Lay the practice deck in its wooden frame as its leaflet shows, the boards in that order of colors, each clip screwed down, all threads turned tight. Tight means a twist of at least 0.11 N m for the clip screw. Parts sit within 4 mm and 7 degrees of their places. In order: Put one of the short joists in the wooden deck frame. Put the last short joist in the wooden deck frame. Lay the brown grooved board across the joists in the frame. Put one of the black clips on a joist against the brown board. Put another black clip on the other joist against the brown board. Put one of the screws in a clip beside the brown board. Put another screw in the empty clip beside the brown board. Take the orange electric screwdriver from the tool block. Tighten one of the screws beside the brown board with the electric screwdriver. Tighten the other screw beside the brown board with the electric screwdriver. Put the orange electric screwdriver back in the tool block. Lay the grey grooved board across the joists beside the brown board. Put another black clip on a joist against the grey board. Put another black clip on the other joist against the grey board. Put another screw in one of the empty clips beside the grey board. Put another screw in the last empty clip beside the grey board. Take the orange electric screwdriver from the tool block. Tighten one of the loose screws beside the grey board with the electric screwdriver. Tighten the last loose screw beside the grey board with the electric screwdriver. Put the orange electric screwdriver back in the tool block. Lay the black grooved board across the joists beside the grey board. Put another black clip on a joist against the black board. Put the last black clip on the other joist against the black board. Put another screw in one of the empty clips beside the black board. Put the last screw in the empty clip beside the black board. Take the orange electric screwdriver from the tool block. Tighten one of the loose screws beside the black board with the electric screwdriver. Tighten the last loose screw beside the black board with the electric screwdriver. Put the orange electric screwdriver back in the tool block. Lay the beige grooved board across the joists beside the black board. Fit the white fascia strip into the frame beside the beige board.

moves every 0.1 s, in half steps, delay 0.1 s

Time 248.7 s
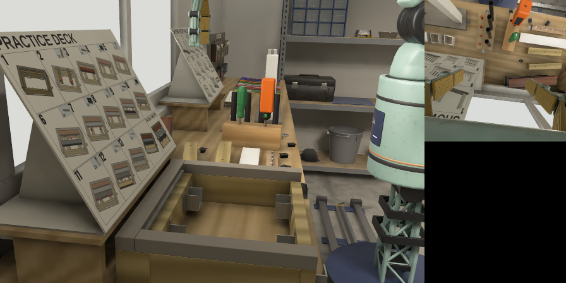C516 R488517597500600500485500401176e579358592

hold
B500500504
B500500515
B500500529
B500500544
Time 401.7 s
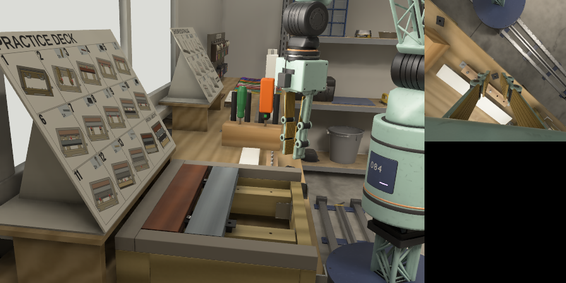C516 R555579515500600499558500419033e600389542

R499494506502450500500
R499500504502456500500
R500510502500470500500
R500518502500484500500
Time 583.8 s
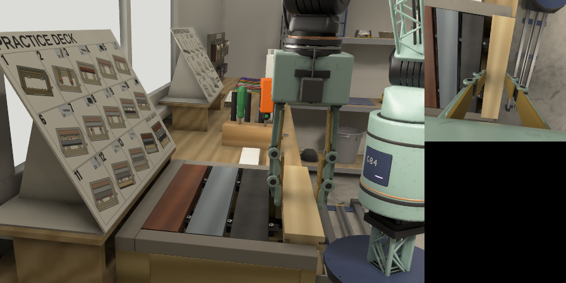C516 R536570414500600500599500485056e597428497

R502516500
R500510500500502500510
R498504500500502500508
hold
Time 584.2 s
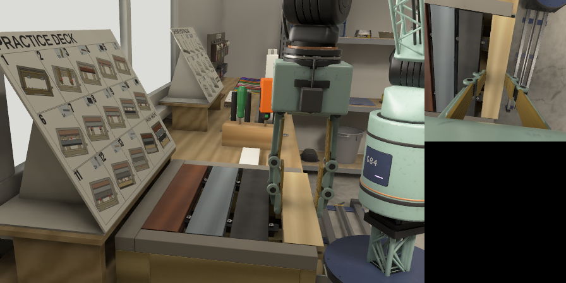C516 R536573414500600500599500484065e596429496

hold
R500500500500500502500
R501498502501500506500
R503492505502500511500
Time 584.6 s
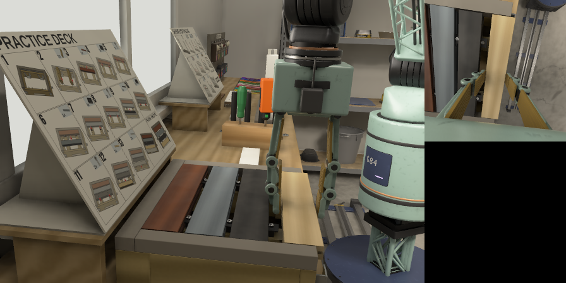C516 R537573414497600500599503484064e597428496

R504482507504500519500
R506476508506500528500
R501480504504498526500
R491488504502498517500
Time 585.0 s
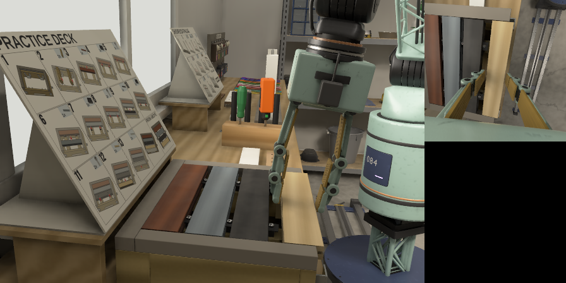C516 R537569415481598502597519485065e606422497

R485496505503500507500
R485498503
R487502503
R491500502
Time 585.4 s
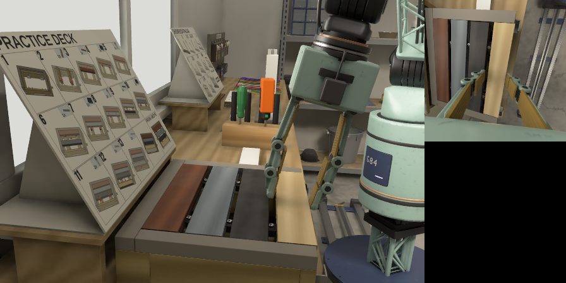C516 R534568416480598503597520485065e605422497

hold
hold
hold
R502492499
R506480501
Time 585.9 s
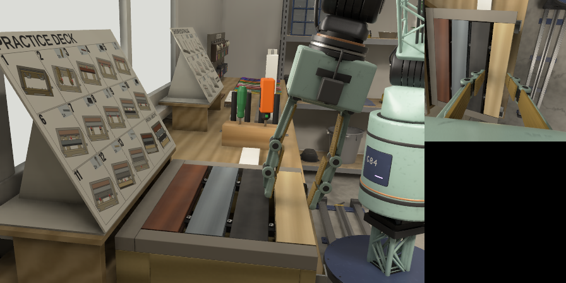C516 R534568416480598503597520485065e605422497

R504466517
R500460537
R495472565499500496500
R494492589499500494500
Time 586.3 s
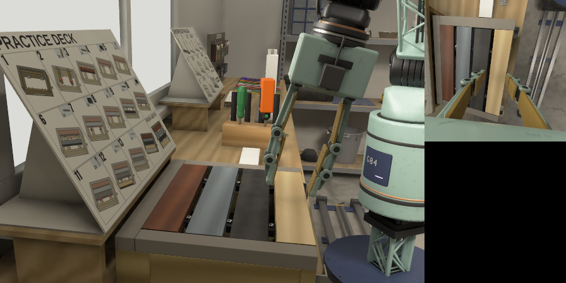C516 R534561424480598503597520485065e607415504

R491504601499500494500
R495506603501500494500
R493506603502502492500
R493506603502502492500
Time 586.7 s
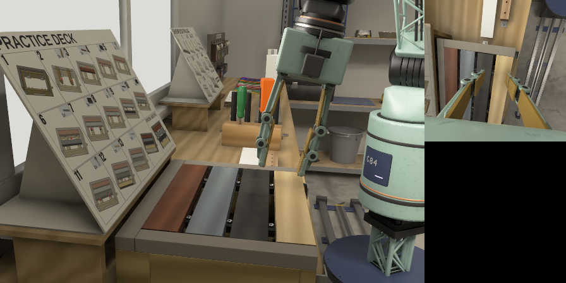C516 R533562446484599501598516485065e605406517

R491506603502500492500
R493506603502500492500
R491508603
R493506603503500495500
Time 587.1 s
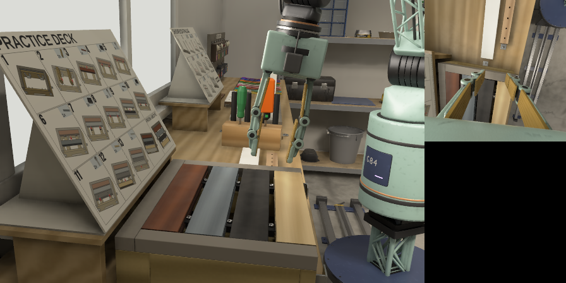C516 R531564469488599500598512485065e603400530

R493506603504500493500
R493506603502500492500
R493506601501500494500
R493506603503502495500
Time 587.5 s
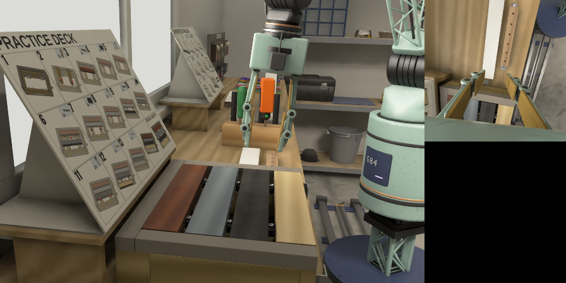C516 R530565491492600499599507485065e600395542

R491506603503502495500
R491506601501500494500
R493508601504500493500
R493508601503500495500
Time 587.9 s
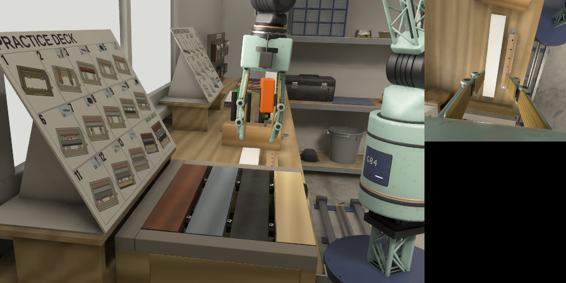C516 R528566511496600499599504485065e597393554

R491518590503500495500
R494528572503500495500
R495536538
R499530512
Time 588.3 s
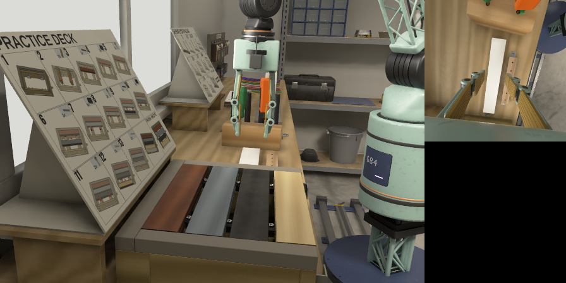C516 R527572529500600498599499485065e591394561

R502522500
R500514498
R500506498
hold
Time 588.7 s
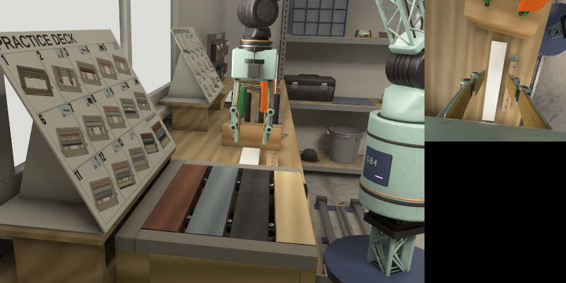C516 R527575529500600500599500485065e589395559

R500500500
hold
R500498500500500500496
R500484500
R500474500
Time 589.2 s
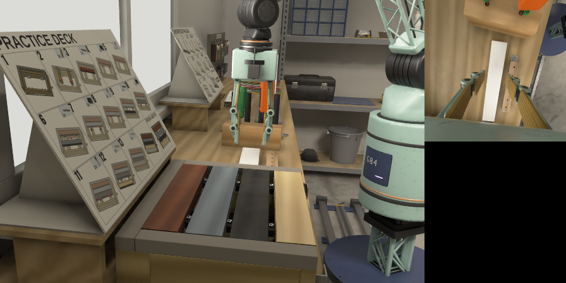C516 R527574529500600500599500485061e590395560

R502488500
R500514500
R500520500
R500514500
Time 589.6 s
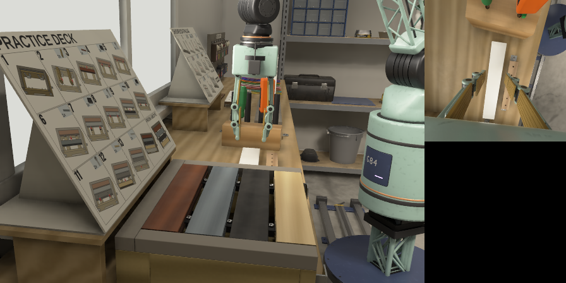C516 R527574529500600500599500485060e590395560

hold
hold
hold
hold
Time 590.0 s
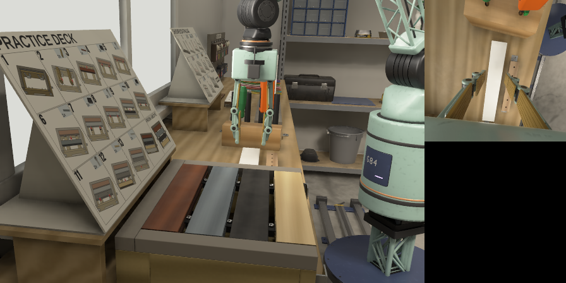C516 R527575529500600500599500485061e590395559

R499506494
R498512483
R495522468
R493530457
